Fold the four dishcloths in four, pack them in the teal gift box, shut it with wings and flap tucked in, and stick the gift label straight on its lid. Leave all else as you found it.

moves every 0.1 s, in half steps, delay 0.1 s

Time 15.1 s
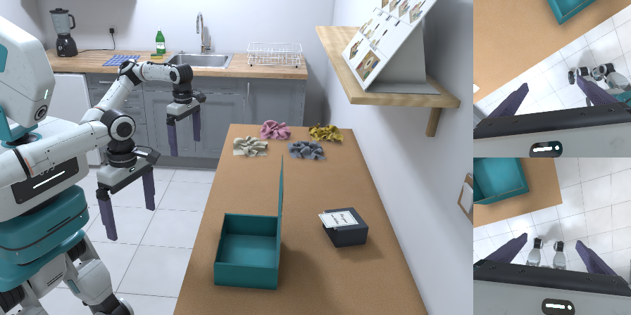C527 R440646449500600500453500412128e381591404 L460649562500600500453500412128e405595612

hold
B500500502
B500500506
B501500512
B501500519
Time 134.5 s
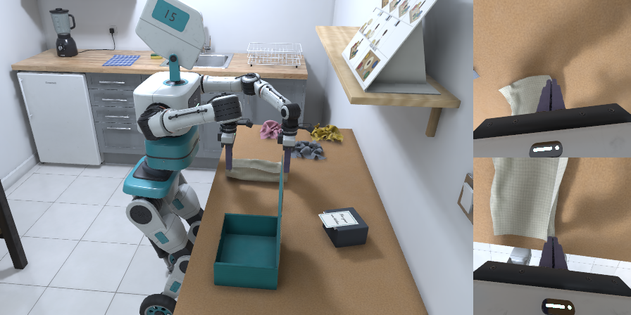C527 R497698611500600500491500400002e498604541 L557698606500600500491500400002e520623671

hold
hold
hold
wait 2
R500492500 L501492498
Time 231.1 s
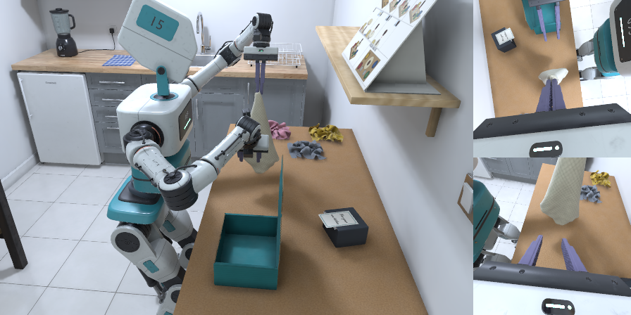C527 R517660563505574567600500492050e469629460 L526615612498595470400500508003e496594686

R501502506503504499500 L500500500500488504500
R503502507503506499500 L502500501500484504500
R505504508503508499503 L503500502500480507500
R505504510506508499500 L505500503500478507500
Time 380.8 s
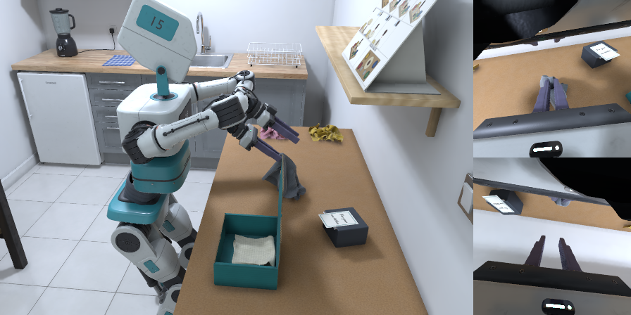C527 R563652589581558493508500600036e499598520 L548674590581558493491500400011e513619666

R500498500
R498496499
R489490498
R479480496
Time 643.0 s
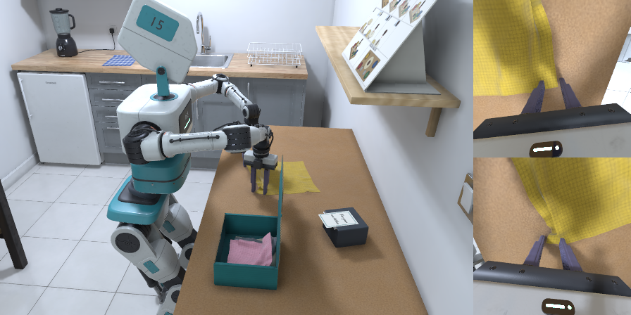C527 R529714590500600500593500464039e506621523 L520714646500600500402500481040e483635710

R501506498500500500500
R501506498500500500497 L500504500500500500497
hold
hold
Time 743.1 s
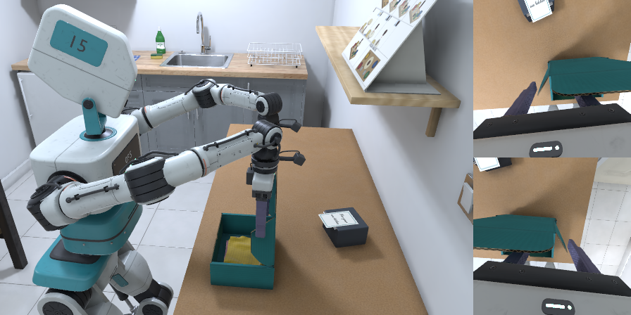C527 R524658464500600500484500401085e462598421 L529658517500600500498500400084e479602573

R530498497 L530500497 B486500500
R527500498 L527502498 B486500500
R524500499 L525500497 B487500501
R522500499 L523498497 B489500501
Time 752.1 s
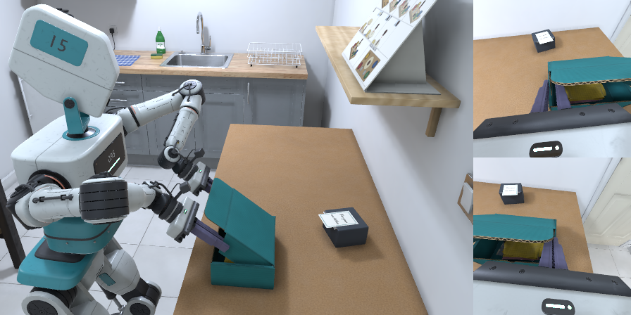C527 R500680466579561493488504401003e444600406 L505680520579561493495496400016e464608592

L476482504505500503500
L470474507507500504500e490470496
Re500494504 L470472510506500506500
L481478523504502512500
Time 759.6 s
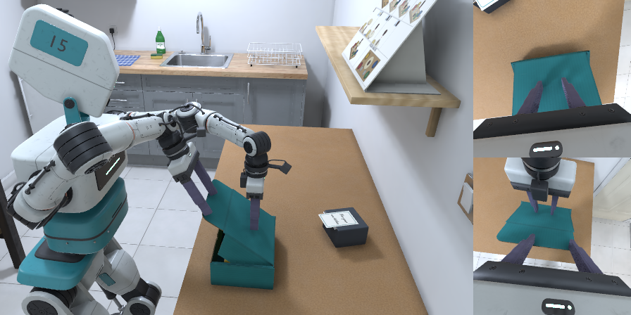C527 R488655484547588496491500400090e433578417 L520678491500600500491500400050e468613546

R493518500
R494518501
R496518500
R496518500e501498506
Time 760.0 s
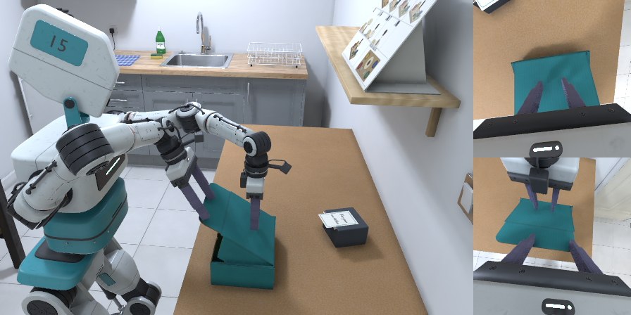C527 R486659484547588496491500400090e434578418 L520678491500600500491500400050e468613546

R497516501
R499514502
R500512500
hold
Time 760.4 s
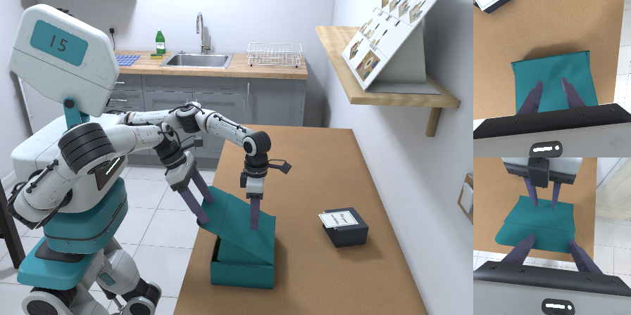C527 R486663484547588496491500400090e435579418 L520678491500600500491500400050e468613546

R500502500
hold
hold
R501488494500500500494 L497504501
R503474483499500497500 L497508501
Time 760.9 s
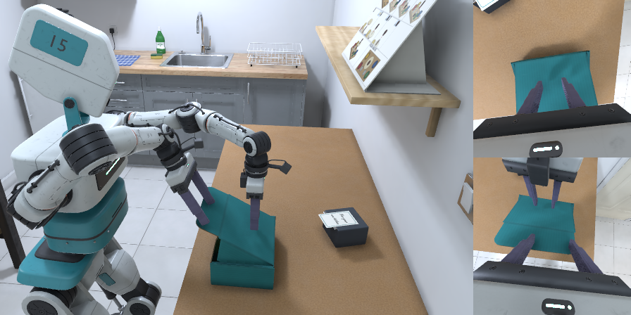C527 R486663484547588496491500400090e435579419 L520678491500600500491500400050e468613546

R501464463499500494500 L496510500
R497462447500498493500 L494510501
R505472454506492490500 L494510501
R519484469510484487494 L496510500
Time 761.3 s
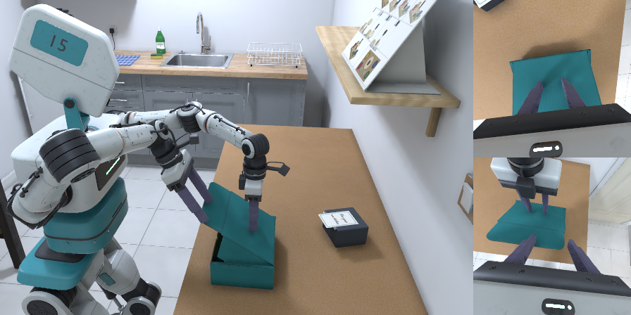C527 R486656476551586497493501400084e430578410 L519680491501600500491500400050e469614548

R528490477514478485500
R531492477519476484494e460548419
R530492474523478481500
R528492473523482481494
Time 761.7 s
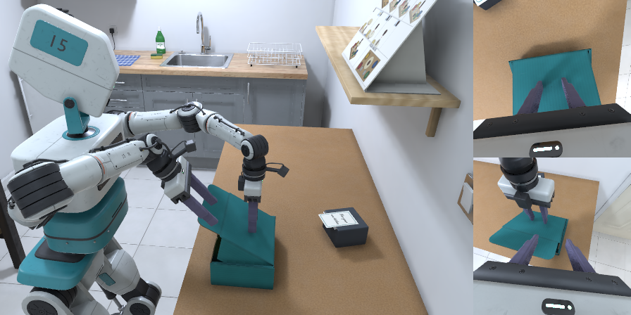C527 R492653470559579517510514401072e422586394 L519680491500600500491500400050e469614548

R525494475525484482500
R522496476528486482494
R520496475529488480500
R518496474527490479494
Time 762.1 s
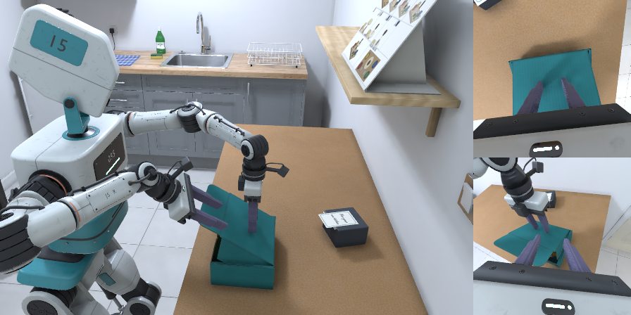C527 R497652465566564539524531408060e412602378 L519681491500600500491500400050e469614548

R518498471524490477500
R517500468521492473494
R517502461514492469500
R516502458509492466494
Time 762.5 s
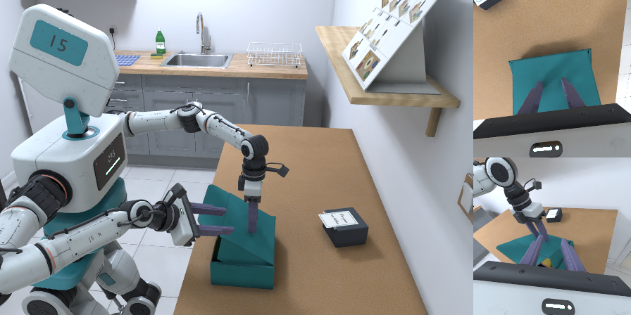C527 R501652458573543553538540416048e400617370 L519681491500600500491500400050e469614548

R516502458503494464500
R513502459498494466494
R509502466492492467500
R507504474489492468494
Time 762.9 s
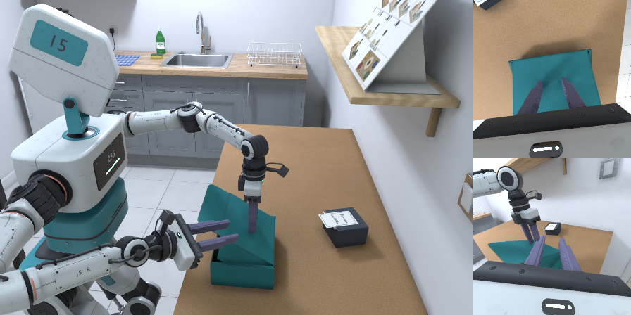C527 R504652449578522558552528419036e391626367 L519681491500600500491500400050e469614548

R504504486486490470500
R501504494486488470500
R497504498484486472500
R490508501484486472500
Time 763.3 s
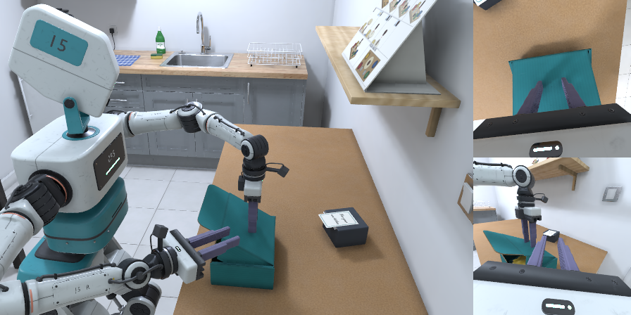C527 R504653446577510563563507422030e389628367 L519681491500600500491500400050e469614548

R485508502484486472500
R482512503484484472500
R478514505484484472500e503510499
R475514506484484472500e502512501 Le498496499
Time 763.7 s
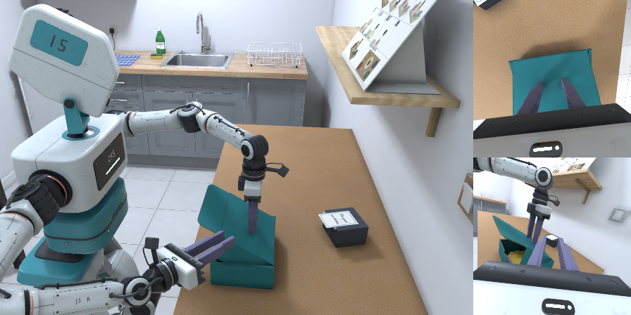C527 R501655447570502571570483431030e390629367 L519681491500600500491500400050e469614548

R475512506486484473500
R477512507486482473500 L500502500
R478512510484482472500
R479512511483482473500
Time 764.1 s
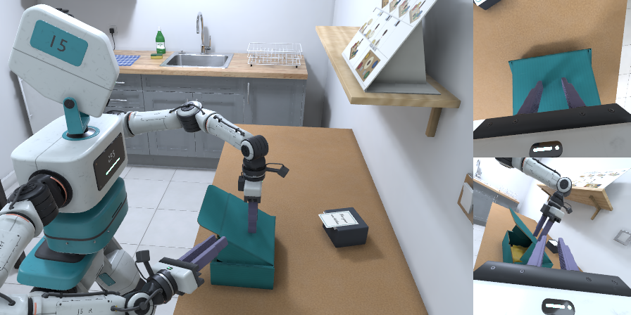C527 R495658448560496580572460443030e391631367 L518681491500600500491500400050e469613548

R478510512485482474500
R479510515485480474500
R481510516485480474500
R481508519487478476500
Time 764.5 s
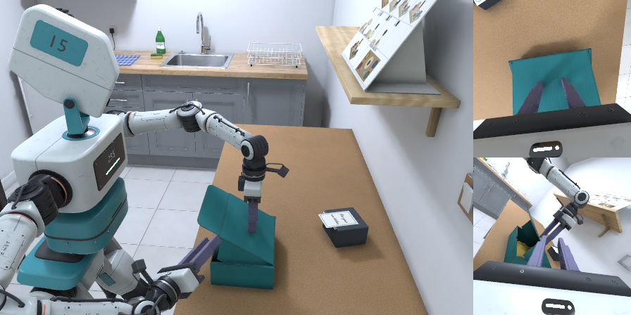C527 R490661451548495588569440459030e395631368 L518681491500600500491500400050e469613548

R479508522489478477500
R480508525490476475500
R480508525490476475500
R480508525489476477500
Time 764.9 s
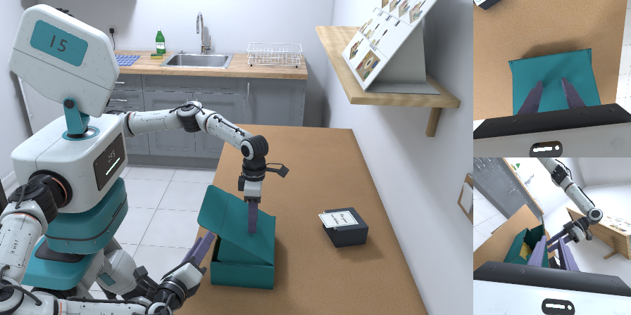C527 R486662456531496595562425477030e402631369 L518681491500600500491500400050e469613548

R481508523489478479500
R483506520493478481500
R487506518495482485500
R489504514496486488500
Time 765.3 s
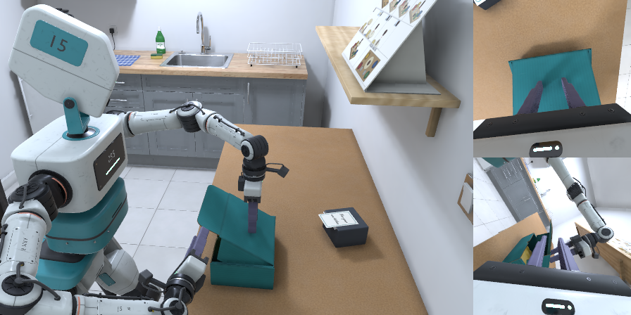C527 R482664461514499599552415492030e409630371 L518681491500600500491500400050e469613548

hold
R499500502
R500500500500500500500
hold
R502502501500500500497
R506500509500500500497
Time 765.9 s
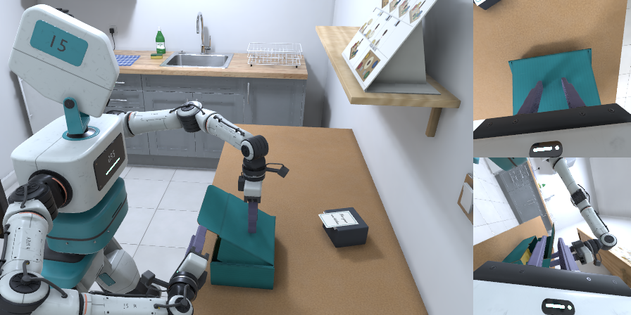C527 R481664462509500600548413495030e412630372 L518681491500600500491500400050e469613548

R512498519
R512500526498500499500e520496510
R511500528498500499494e520492510
R507498528
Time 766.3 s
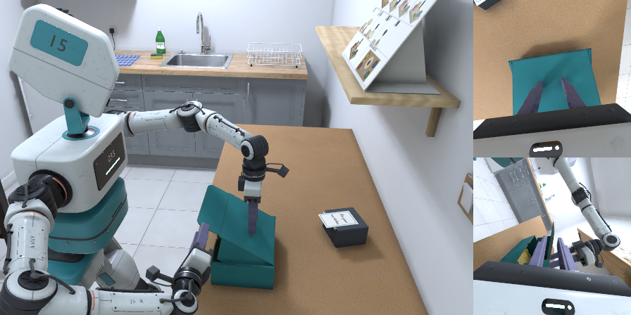C527 R483664467509500600548412496021e415630373 L518681491500600500491500400050e469613548

R503500525500500500495
R502500520
R502500515
hold
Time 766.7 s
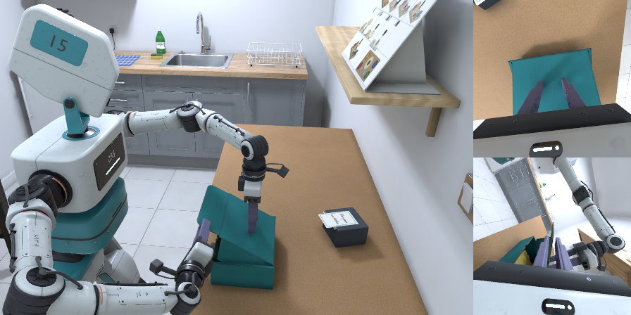C527 R484664472509500600548412496016e418630375 L518681491500600500491500400050e469613548

R501500503
R500500500500500500494
hold
R500500500500500500497
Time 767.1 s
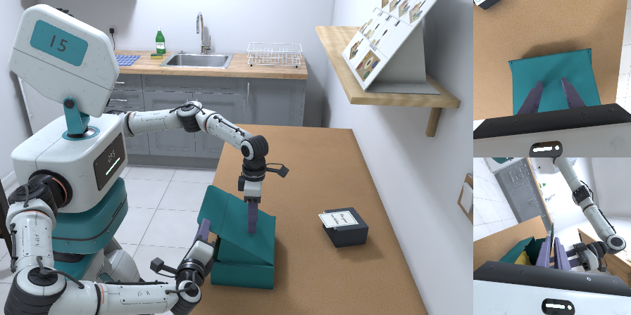C527 R484664473509500600548412496010e418630375 L518681491500600500491500400050e469613548

hold
R500500500500500500497
hold
hold
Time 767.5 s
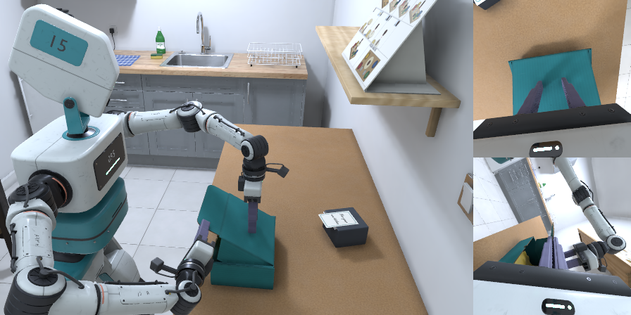C527 R484664473509500600548412496003e418630375 L518681491500600500491500400050e469613548

hold
hold
R500500500500500500504
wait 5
L497488501500506500507
L497472501500512500513
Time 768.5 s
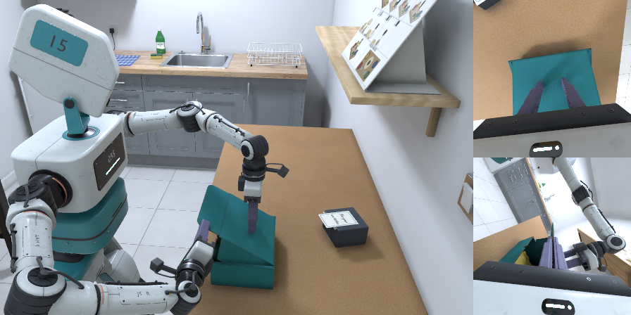C527 R484664473509500600548412495003e418630375 L518681491500600500490500400050e469613548

L497458501500518500500
L496452500500524500520
R500502500 L493450500500526500500
L490452501500528500513
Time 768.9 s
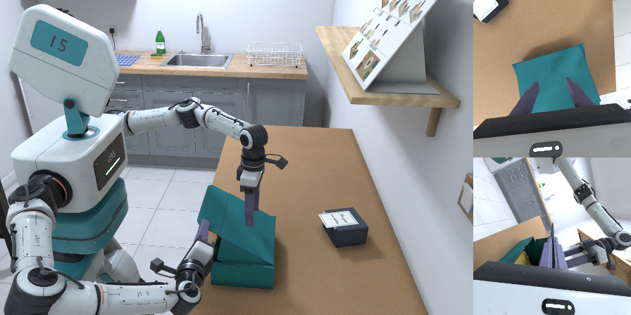C527 R484664473509500600548412495003e418630375 L517671492500600500475500403070e468610548

L487456502501530498500
L485460502502530497512
L477460503501532494500e493466524
L473460502501534491512e492462533
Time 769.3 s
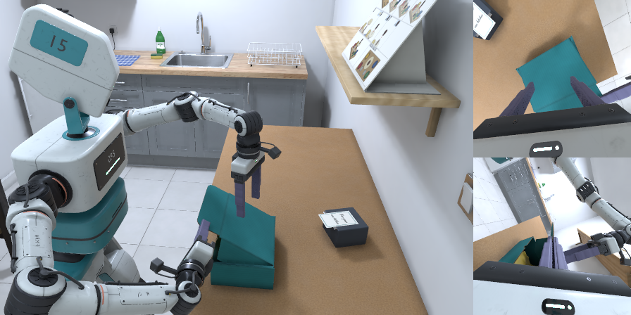C527 R484664472509500600548412495003e418630375 L514662492502600500454502411095e467605550

L470462503501534491500e491466534
L467466503501536491513
L467474503502536489500
L467482503502534489500
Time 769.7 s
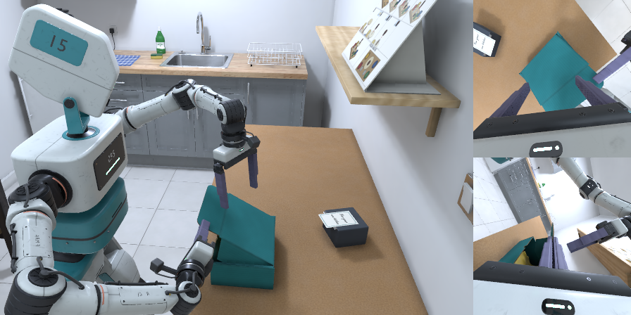C527 R484664472509500600548412495003e418630375 L507654492510599499432507427120e465598557

L466490502504534490500
L465494504505534491504
L463496503505534491500
L460496504505534491500
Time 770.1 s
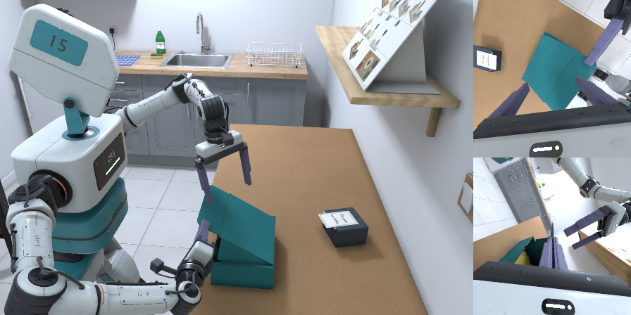C527 R484664472509500600548412495003e418630375 L500652493518598499416515448124e464594564

L463496503506532490500e490484520
L467498503506530490504e491484515
L476500501507530493500
L485500502507530493500
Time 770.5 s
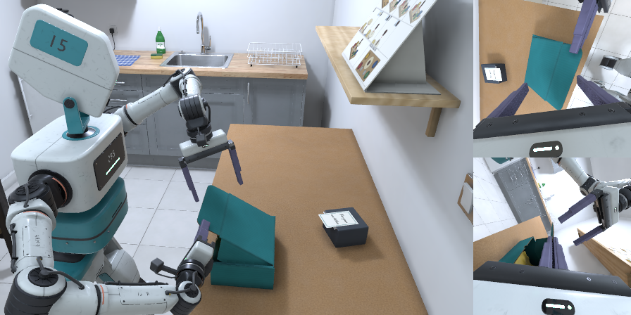C527 R484664472509500600548412495003e418630375 L492651494526597498408524470128e462592569

L493512500509530494500
L497526501509530494500
L500544500509528494500
L500556500507526493500
